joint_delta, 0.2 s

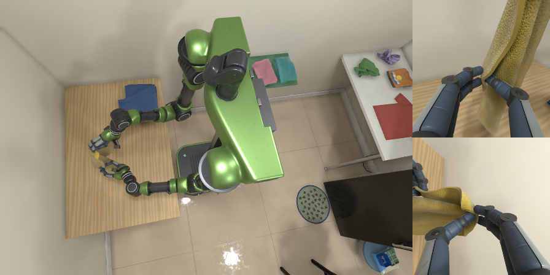R joints -16 6 121 5 -93 -7, 619 -33 439, 87 41 -27, 25 12 96, 0, tips 0 -19 142, 12 -4 144, -12 -3 145. L joints -6 2 82 80 -58 7, 634 29 251, 89 -39 -24, -41 -91 -5, 0, tips 0 12 146, 12 -5 148, -12 -4 147. Torso joints 818. Base. Camera 205 300 1524, -13 -27 -95, -98 18 9

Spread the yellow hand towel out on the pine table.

Rt500525488i500481488m500481487 L498499501500502501500t500466479i500528483m500525485 B500500500
